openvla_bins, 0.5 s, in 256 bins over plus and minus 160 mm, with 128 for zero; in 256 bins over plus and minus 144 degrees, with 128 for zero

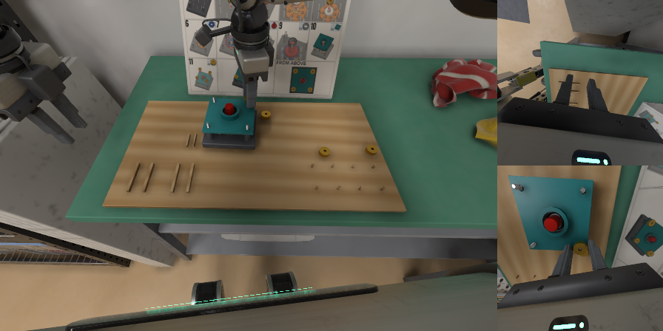R 2 -162 485, -1 56 83, -21 -81 55, 31. L -313 -64 362, 0 56 83, 14 -82 55, 28. Base. Head -6 56. Camera 391, 0 -56 -83

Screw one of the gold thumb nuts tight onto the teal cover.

128 128 129 128 98 84 71 128 128 128 128 128 128 63 128 128 128 128 128
